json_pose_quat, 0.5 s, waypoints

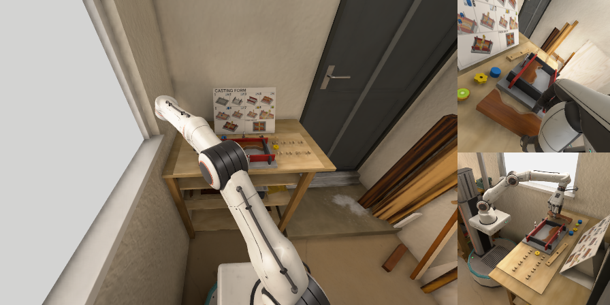R 658 253 70, 0 0 -100, 1 -100 0, 34, tips 21 28 177, 21 104 178, 9 61 93, -14 58 83, -30 58 75. Camera 27 155 601, 76 -3 -65, -4 -100 0
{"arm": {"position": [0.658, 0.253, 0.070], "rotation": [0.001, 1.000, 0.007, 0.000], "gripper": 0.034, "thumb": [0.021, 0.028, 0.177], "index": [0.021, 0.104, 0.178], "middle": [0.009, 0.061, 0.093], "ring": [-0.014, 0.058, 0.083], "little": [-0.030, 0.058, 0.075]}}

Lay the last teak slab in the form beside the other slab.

{"arm": {"position": [0.661, 0.213, 0.139], "rotation": [0.001, 0.990, 0.139, -0.001], "gripper": 0.019, "thumb": [0.023, 0.051, 0.172], "index": [0.024, 0.082, 0.174], "middle": [0.009, 0.064, 0.089], "ring": [-0.014, 0.060, 0.079], "little": [-0.031, 0.060, 0.072]}}
